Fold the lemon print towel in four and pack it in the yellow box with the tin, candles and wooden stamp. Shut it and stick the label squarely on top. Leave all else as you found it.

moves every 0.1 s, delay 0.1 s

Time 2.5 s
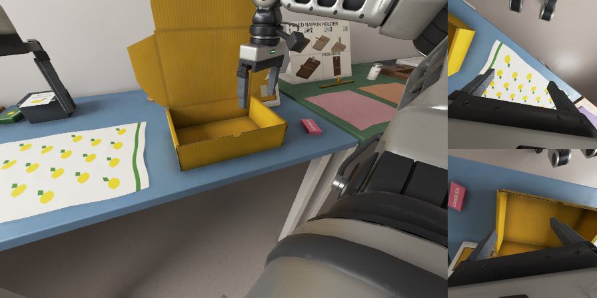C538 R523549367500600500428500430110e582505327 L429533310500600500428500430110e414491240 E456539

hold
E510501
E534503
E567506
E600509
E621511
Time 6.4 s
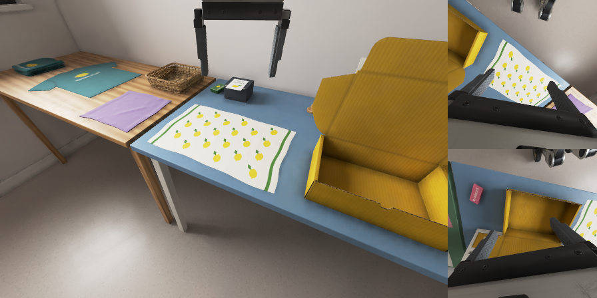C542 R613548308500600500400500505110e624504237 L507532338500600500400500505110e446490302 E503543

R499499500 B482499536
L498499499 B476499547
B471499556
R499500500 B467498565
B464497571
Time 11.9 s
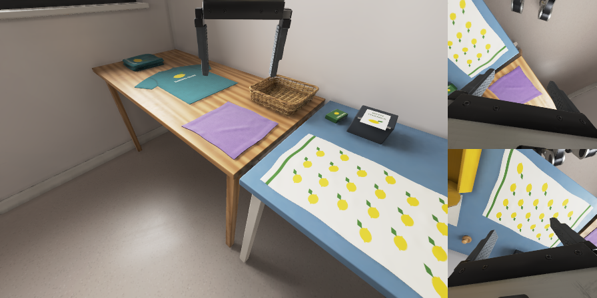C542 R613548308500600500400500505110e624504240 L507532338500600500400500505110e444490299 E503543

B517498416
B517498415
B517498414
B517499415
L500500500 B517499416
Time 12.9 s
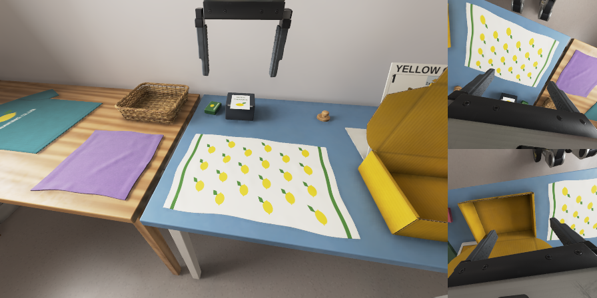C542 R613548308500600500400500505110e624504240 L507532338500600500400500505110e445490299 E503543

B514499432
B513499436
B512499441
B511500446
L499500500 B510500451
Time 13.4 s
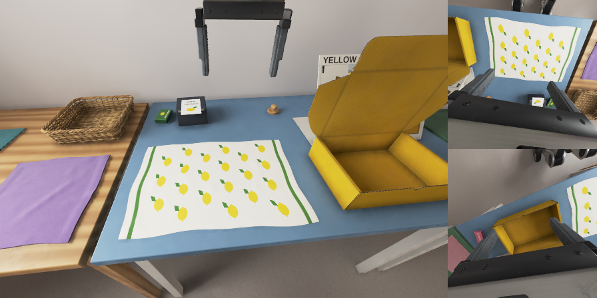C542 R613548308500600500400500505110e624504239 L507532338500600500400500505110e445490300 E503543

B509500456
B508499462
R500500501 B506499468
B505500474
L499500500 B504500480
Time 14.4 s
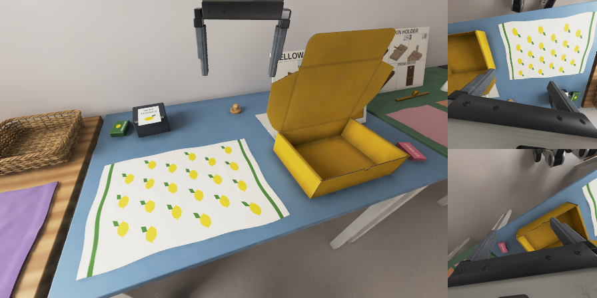C542 R613548309500600500400500505110e624504238 L507532338500600500400500505110e446490302 E503543

L500500500
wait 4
R500501501501500500500
R501503503502499500500
R501506505503498500500e500500499
R501508508504497500500e501502498
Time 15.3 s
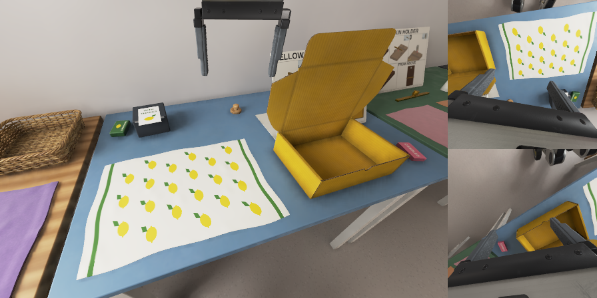C542 R613549309500600502400500504110e624504238 L507532338500600500400500505110e446490302 E503543

R501510510506496500500e502504498
R501512511507495500500e502505497
R501513513508494500500e502505496
R501515515510493500500e503507496
R500516517511492500500e503508495
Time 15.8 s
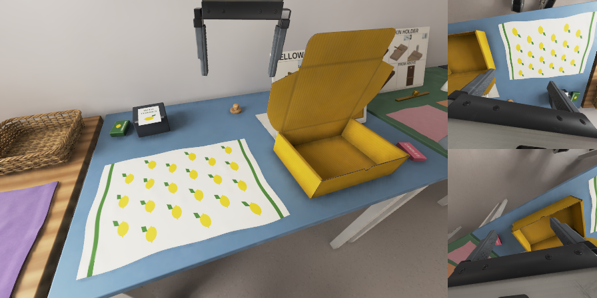C542 R614555315500599514400500495110e625506236 L507532338500600500400500505110e446490302 E503543

R499517518512492500500e503509496
R497517520513491499500e503509496
R495516521515489499500e503509496
R492516521516487499500e504512494
R489516521517486499500e504513496
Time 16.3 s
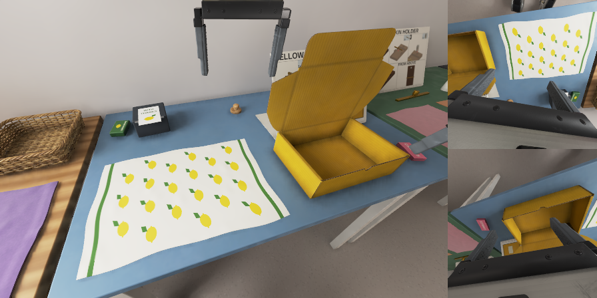C542 R612565326496593538403505478110e627510234 L507532338500600500400500505110e446490302 E503543

R486514522518486498500e504514496
R484510523520485497500e503513497
R482504523523484496500
R481494525526484494500
R481480528531484491500e503516496
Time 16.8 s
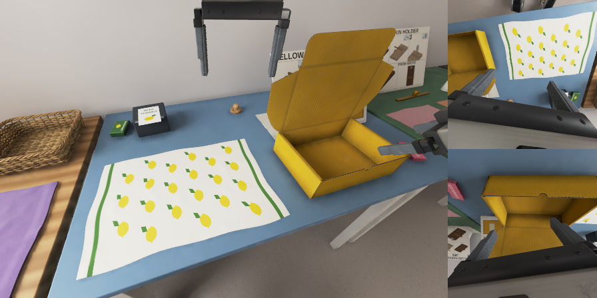C542 R604570338486573567413523456110e628517232 L507532338500600500400500505110e446490302 E503543

R481466528534484489500e502516499
R478456524535484487500e502514498
R473452518534483487500e502514500
R467451510533481486500
R460452501533480486500
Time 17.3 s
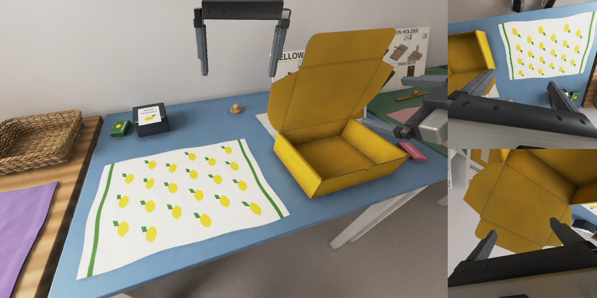C542 R591549350471527592438568461110e630526231 L507532338500600500400500505110e446490302 E503543

R453455492533478486500
R447460483532476485500
R444468473531474483500
R442478464529472482500
R443488458528471481500e500510511 Le501500500
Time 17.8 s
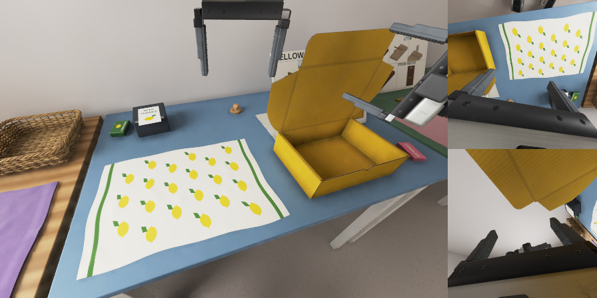C542 R564528342434489574475596492110e630532235 L507532338500600500400500505110e446490302 E503543

R447498454526471479500
R444507444529466475500
R449520441527465473500
R465530448522470474500e499503515
R477536454519473474500e499499514
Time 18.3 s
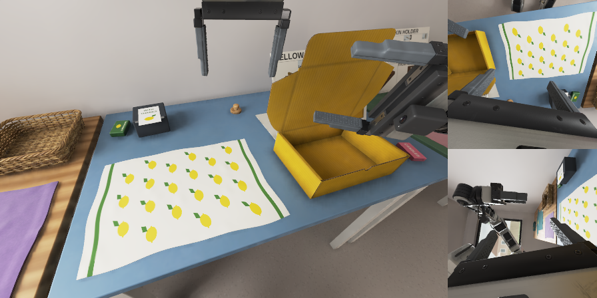C542 R538532316403500524508594533110e630537241 L507532338500600500400500505110e446490302 E503543

R487540459518474473500e498498515
R496543466516476472500e498498515
R505544473515478471500e498497514
R512543480514480471500e498497514
R519540486513483472500e497497512
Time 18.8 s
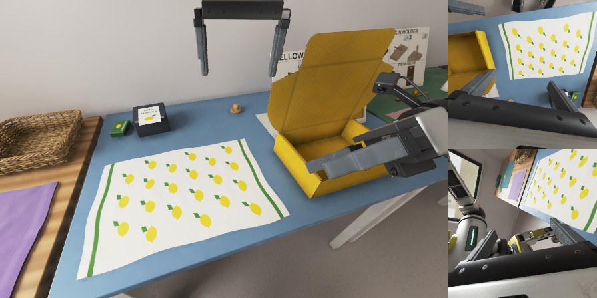C542 R534554297413548488529568568110e629536248 L507532338500600500400500505110e446490302 E503543

R524536492512485472500e498494512
R528531498511487473500e498493511
R529525502510489474500e497494512
R530520505509491475500e496495510
R530515507508493477500e496492509
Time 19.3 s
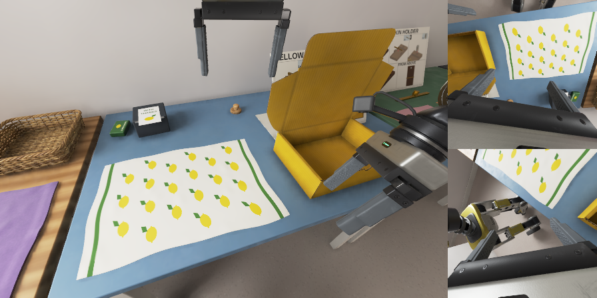C542 R548571295451586485535535587110e627533254 L507532338500600500400500505110e446490302 E503543

R529510509508494479500e498493507
R527506509507495481500e498494506
R524504509506496483500e498494506
R521502508506497486500
R517500507505498488500
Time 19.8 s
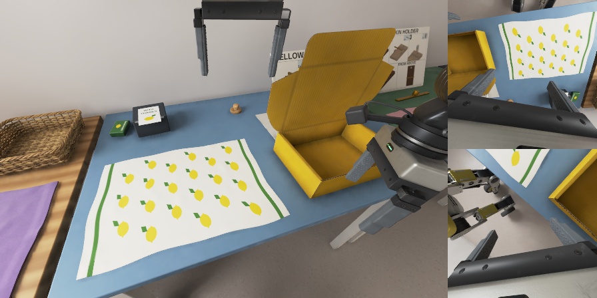C542 R563575300486599494535510593110e626529257 L507532338500600500400500505110e446490302 E503543

R514499506504499490500
R510499505503500493500
R506499503502500496500
hold
hold
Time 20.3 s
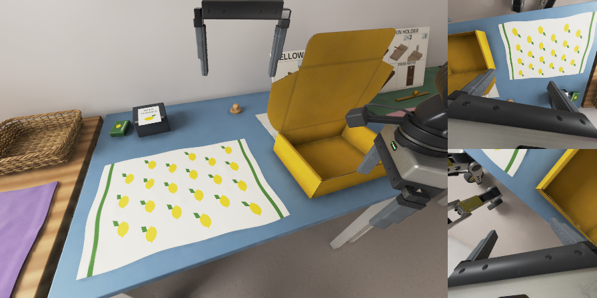C542 R569575302500600500534500594110e626528258 L507532338500600500400500505110e446490302 E503543

R500500500
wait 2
R485504499500504500460 L491512505503498500460
R468507498500510499460e489495528 L481525510506496501460
R454510498499514499460e481494541 L471536515508495501460
R448511497500516500476e472494547 L467543518510494501470
R443513496500517500500 L464547519511493501500
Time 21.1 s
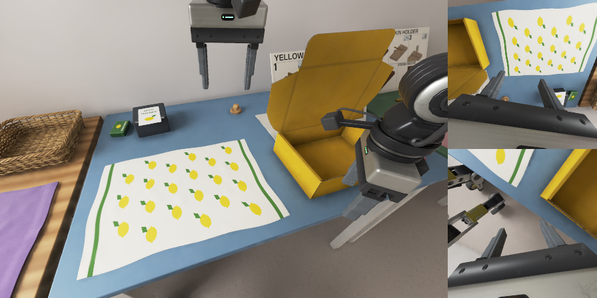C542 R557578302500600500546500589070e621527269 L500542342499600508400499501070e438492303 E503543

R440513496500518500500 L462548520511493501500
R439514496500519500500 L462548520511493501500
R439514497500519500500 L462549520511493501500e475513500
R439513497500519500500 L462548520512493502500
R439513497501519500500 L462547519512493502500
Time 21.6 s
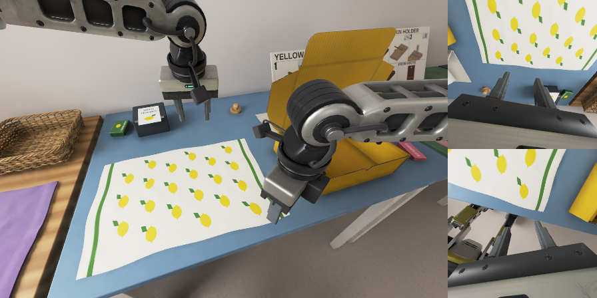C542 R525585300501600499572500569050e596526296 L480567353495596528401498487050e421500303 E503543

R439514496501519501500 L464545518511493501500
R439514497501519501500 L467541517510494501500e484523502
R443512497500517501500 L473533514508495501500e485526502
R449511498500515501500 L480525510506496501500
R458509498501513500500 L489513506
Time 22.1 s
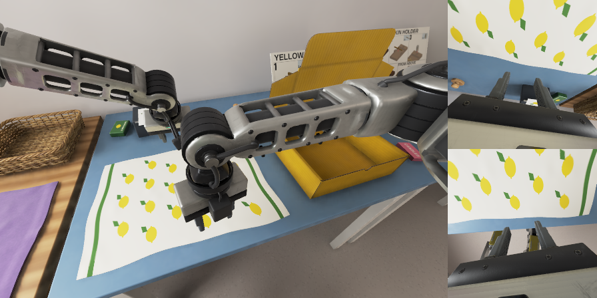C542 R492592298500600499591500541050e563530308 L462590362488589544403500475050e412511304 E503543

R467507499501511500500
R481504500500506501500 L500500500501500500500
R494502500500502501500
hold
hold
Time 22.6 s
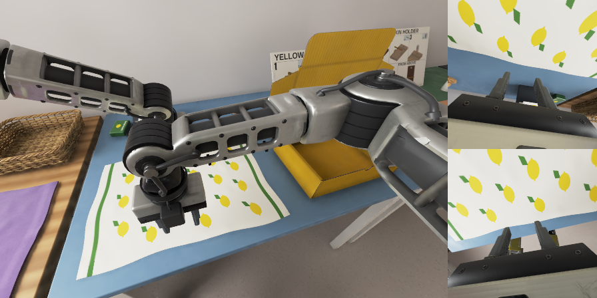C542 R477595297500600499596500527050e548533308 L459594364487587547404500473050e411513304 E503543

R500513501 L499513503e498515503
R500526501 L499526506e499525506
R500527501 L498528505
R501521500 L499521504
R501516500 L500516502
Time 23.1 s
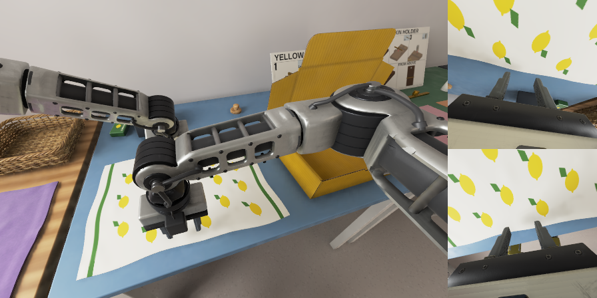C543 R478603297500600500596500527050e548537308 L459602365487587547404500473050e411521306 E503543

R500512500 L500512501
R500510500 L500510500
R500510500 L500509500
L500506500
hold
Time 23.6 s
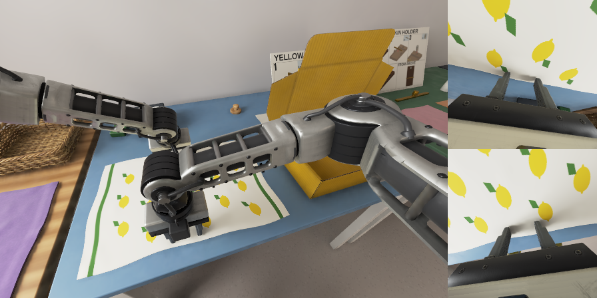C542 R477609297499600500596501527050e548541308 L459608367487587548404500473050e412525308 E503543

hold
R500508500500500499495 L500507500499500500495
hold
R501508500500500499495 L499507499498500500495
hold
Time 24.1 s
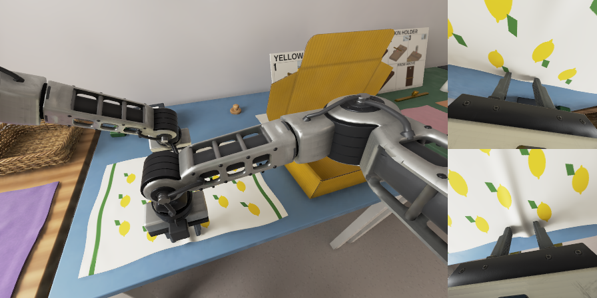C542 R477609297499600500596501527045e548541309 L459608367487587548404500474045e413525308 E503543

R502508500499500499495 L499507499499500500495
hold
R502508500500500499495 L498507499499500500495
hold
R502508500500500499495 L498507499498500500495
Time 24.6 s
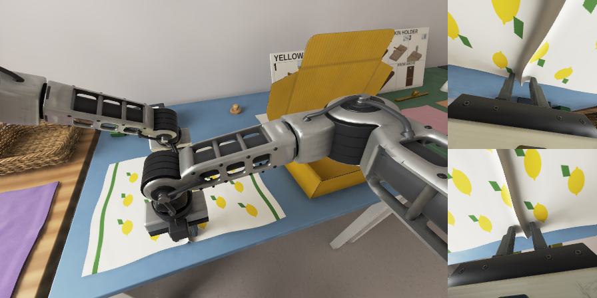C542 R477609297499600500596501527031e548541308 L459608367487587548403500474031e413525308 E503543

hold
R502508500499500499495 L499507499499500500495
hold
R502508500500500499495 L498507499498500500495
hold
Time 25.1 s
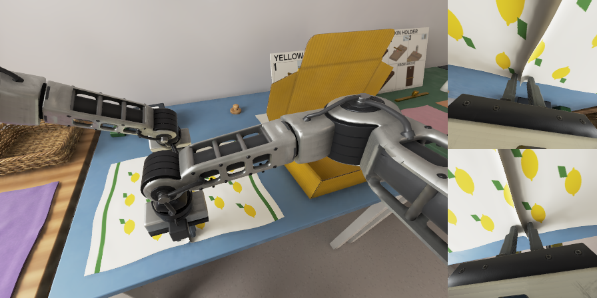C542 R477609297499600500596501527022e548541308 L459608367487587548403500474021e413525308 E503543

R501508500500500499495 L499507499499499500495
hold
R502508500499500499496 L498507499498500500496
hold
R502508500500500499497 L498507500499500500497
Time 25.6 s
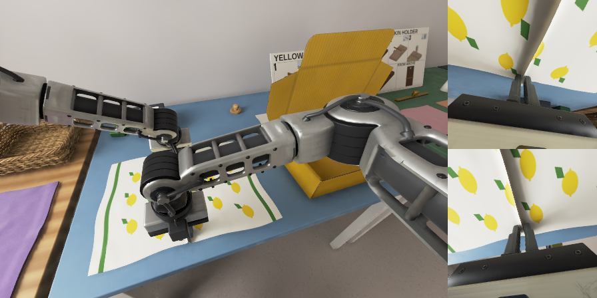C542 R477609297499600500596501527011e548541308 L459608367487587548404500474008e413525308 E503543

hold
R502508500500500499497 L498507499499500500497
hold
hold
L498507500498500500505
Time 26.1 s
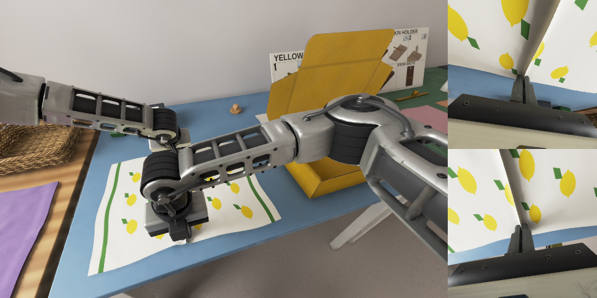C542 R477609297499600500596500527002e548540308 L459608367487587548403500474002e412525308 E503543

R501508500499500499497
hold
hold
R501508500500500500505
hold
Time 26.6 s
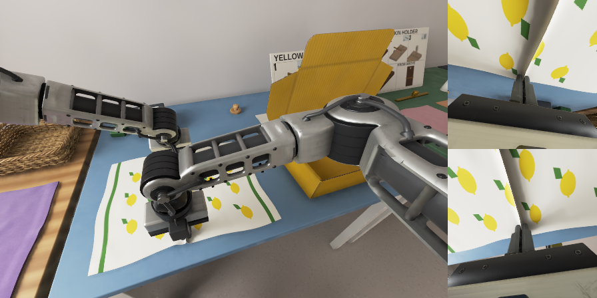C542 R477609297500600500596501527002e548541308 L459608367488587548403500474003e412525308 E503543

hold
hold
R500493500 L497492499
R498478499 L495477498
R495461499 L496459499
R495452498 L495452498
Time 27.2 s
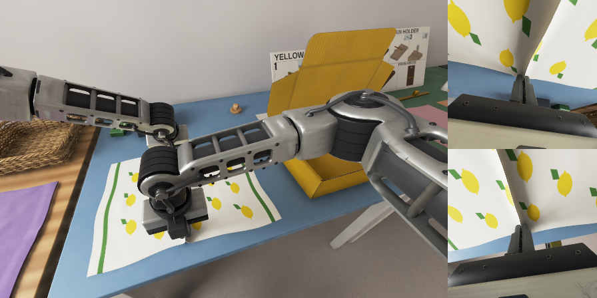C543 R477605297499600500596501527002e548538308 L458604366488588547403500474003e411522306 E503543

R495450498 L495450499
R494450498 L495450499e492475487
R494450499 L495450498e494475487
R495450499 L495450498
R494450499 L495450499
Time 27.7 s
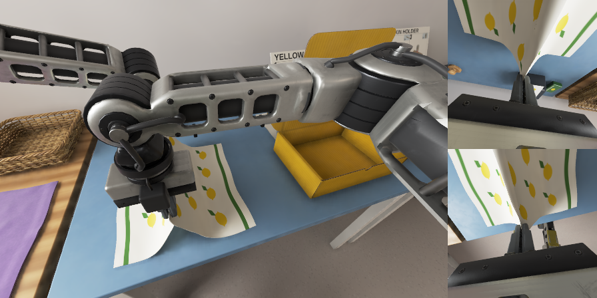C542 R474578296500600500596501527002e546524308 L455576365487587547403500474003e405509299 E503543

R494450498 L494450499
R492451498e492466490 L492451498
R487456497e489462486 L488455496
R475475493499500502500 L476474493500499502500
R467497491499500504500 L467497491499499504500
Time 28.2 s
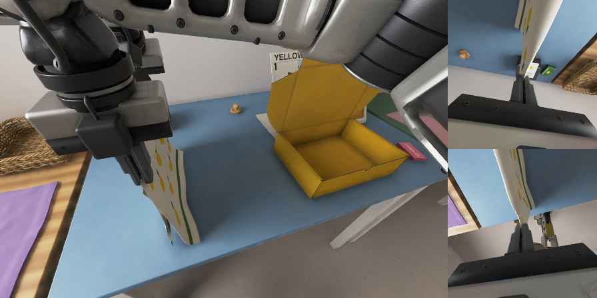C542 R470551295500600500596500527002e541508303 L451550364487587547403500474003e402500292 E503543

R485517497499500505500 L485518497498500505500
R511529504499501505500 L511529504498500505500
R528532508498501506500 L528533508499500506500
R530532508498500505500 L530531509499500505500e531501524
R529531508499500504500 L529530508499500504500
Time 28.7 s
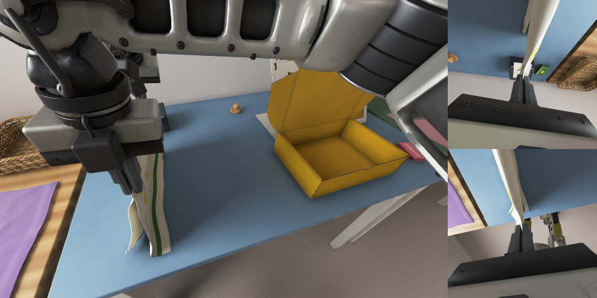C542 R468559294491600497596509526002e543512305 L449558363479587545404491473003e403502294 E503543

R530530508499500504500 L530530508499500504500
R530530508498500505500 L530531508499500505500
R530530508498500505500 L530530508499500505500
R530530508499499504500e539531498 L529530508499501505500
R530530508499500504500 L529530508499501504500
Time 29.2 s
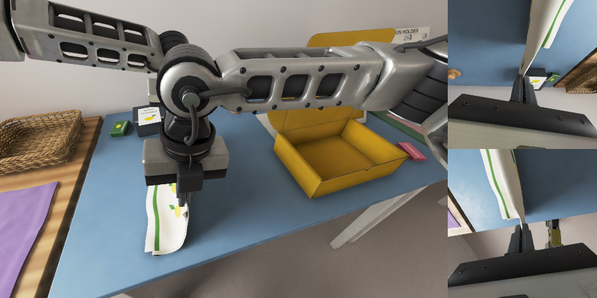C542 R484576299482598495595518526002e565524308 L465575368472586542405482473003e422507307 E503543

R529530508498500505500 L530530508499500504500
R529530507498500505500 L530530508499500505500
R530530507499500504500 L530529509499500505500
R529529508499500504500 L529529508499500504500
R528528508499500504500 L527528507499501504500
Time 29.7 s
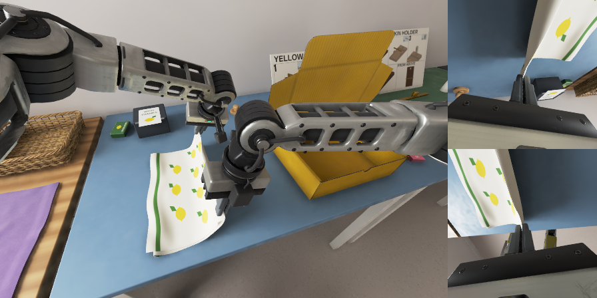C542 R500593303474596493593527525002e586539302 L481592372464584540407473474003e444519314 E503543

R526526507499500504500 L525526507500501504500
R522523506499500504500 L523522507500500503500
R518519505499500503500 L519518506499500503500
R511511503 L511511503
hold
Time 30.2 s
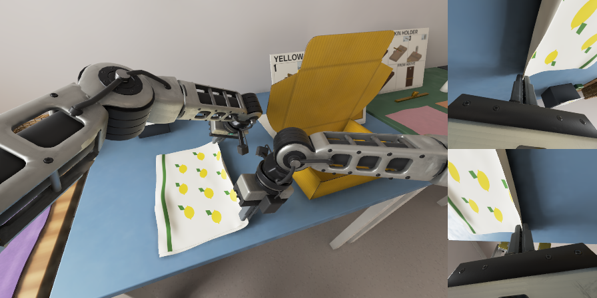C542 R513606307467594491591534525002e600547292 L494605376458582538409466475003e464534312 E503543

hold
hold
R500500500500500501528 L500500500500500500528
hold
hold
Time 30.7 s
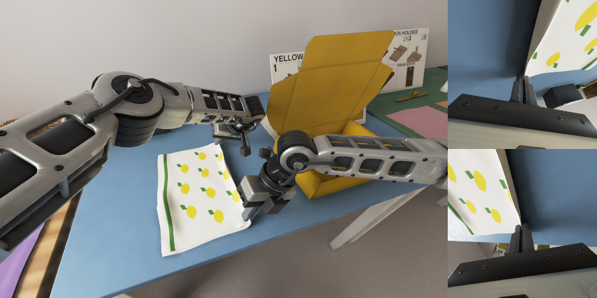C542 R514607307467594491590534525010e601547292 L495606376458582539409466475005e466535312 E503543

hold
hold
R505491502 L505493501
R512479504 L512482503
R511469509502494500500 L508471503500496497500
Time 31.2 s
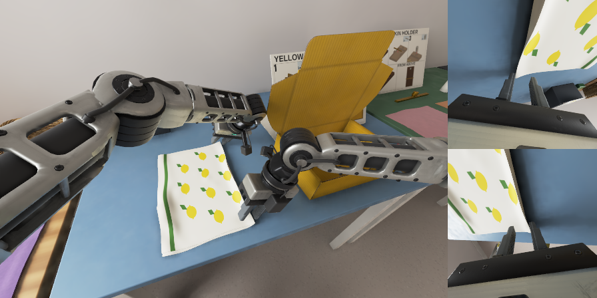C542 R515605307466594491590535525030e602547291 L496604376458582539409466475031e466534312 E503543

R503465514505485501500 L496464502500490494500
R494474520508477502500 L482473502499483490500
R490490523510471502500 L473490501498477486500
R488500525510468502500 L468501498497474483500
R487502527511467503500 L468503495497473483500
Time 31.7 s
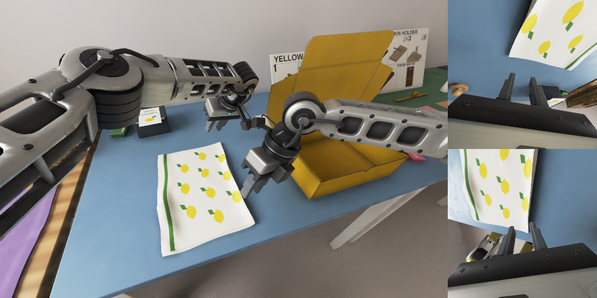C542 R514593317468594491573531560030e600541293 L489592377464590526415480450031e461527313 E503543

R487502526511466503500 L470503489498473483500
R488502526512466503500 L473503484498473483500
R487502526512467504500 L475503479497473483500
R487502526512467503500 L477503475497472483500
R488502525511469503500 L479502469497472483500
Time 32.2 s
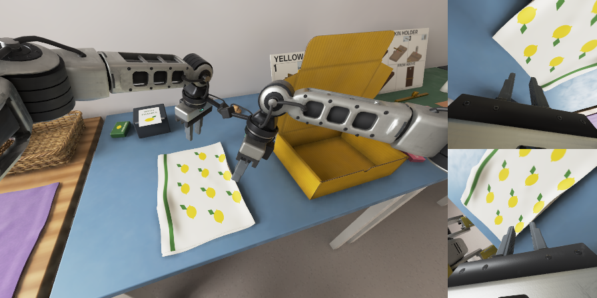C542 R508594331468594490521517596030e589543300 L474594369487599508448500415031e435525314 E503543

R489502523510471503500 L481502463497473483500
R491502519509475502500 L482502458497473483500
R492501515508480502500 L484502453497473483500e442500468
R495500510505488501500 L486502451498474484500
R498500504502495500500 L489501451498475485500
